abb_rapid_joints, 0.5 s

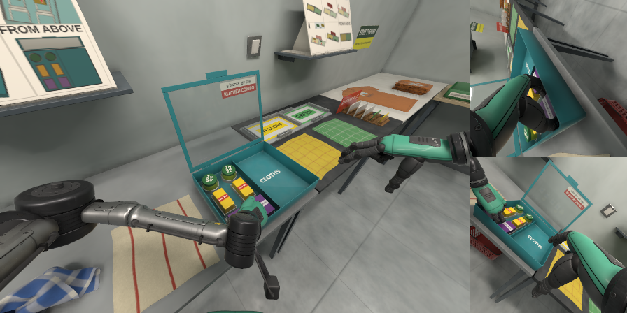R joints 73 105 -66 119 133 -47 -50, 421 -328 202, 16 20 -97, 63 74 25, 96, tips 15 -12 123, 23 106 124, 6 106 125, -10 40 66, -21 39 60. L joints 73 25 -95 126 20 -90 37, 378 -22 36, 35 40 -85, -61 78 11, 54, tips 16 -11 125, 23 -80 125, 6 -79 125, -10 -43 56, -22 -42 51. Torso joints 231. Base. Head 0 33. Camera 150 0 491, 76 0 -66, 0 -100 0
T_ROB_R: MoveAbsJ [73.4,104.7,-66.5,118.9,132.6,-47.2,-50.4], vmax, fine, tool0;
T_ROB_R: g_MoveTo 96.0;
T_ROB_R: Set_thumb [15.1,-12.3,123.0];
T_ROB_R: Set_index [23.3,105.5,124.3];
T_ROB_R: Set_middle [6.2,106.3,125.3];
T_ROB_R: Set_ring [-10.2,39.9,66.2];
T_ROB_R: Set_little [-21.3,38.8,60.0];
T_ROB_L: MoveAbsJ [72.8,24.7,-95.2,126.1,20.3,-90.0,37.4], vmax, fine, tool0;
T_ROB_L: g_MoveTo 53.8;
T_ROB_L: Set_thumb [15.6,-10.8,124.5];
T_ROB_L: Set_index [23.0,-80.2,125.0];
T_ROB_L: Set_middle [5.6,-79.0,125.0];
T_ROB_L: Set_ring [-10.1,-43.4,55.8];
T_ROB_L: Set_little [-22.1,-41.5,50.5];
Set_torso [231.4];
Set_base [0.0,0.0,0.0];
Set_head [0.1,32.9];

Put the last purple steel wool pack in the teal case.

T_ROB_R: Set_thumb [14.9,-12.0,123.1];
T_ROB_R: Set_index [23.1,105.6,124.2];
T_ROB_R: Set_ring [-10.4,40.0,66.1];
T_ROB_R: Set_little [-21.0,38.7,59.9];
T_ROB_L: MoveAbsJ [74.4,24.5,-92.1,128.1,23.8,-92.7,36.1], vmax, fine, tool0;
T_ROB_L: g_MoveTo 53.6;
T_ROB_L: Set_thumb [15.5,-11.3,124.5];
T_ROB_L: Set_index [23.0,-79.3,125.0];
T_ROB_L: Set_ring [-10.2,-43.6,55.6];
T_ROB_L: Set_little [-21.6,-41.5,50.9];
Set_base [0.0,0.1,0.0];
